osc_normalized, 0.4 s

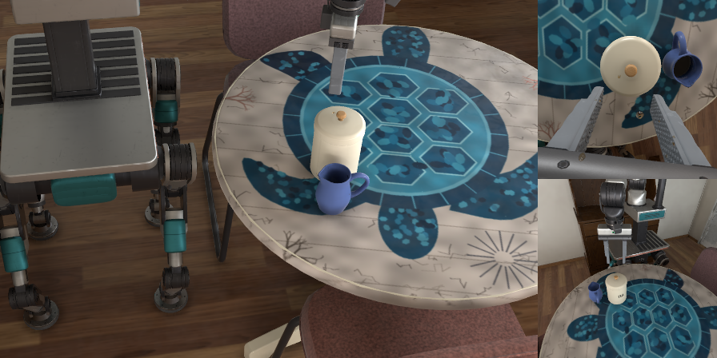R 378 546 972, 0 0 -100, 94 -34 1, 60. Camera 1593 123 1961, -68 17 -71, 19 98 5

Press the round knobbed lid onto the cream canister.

done
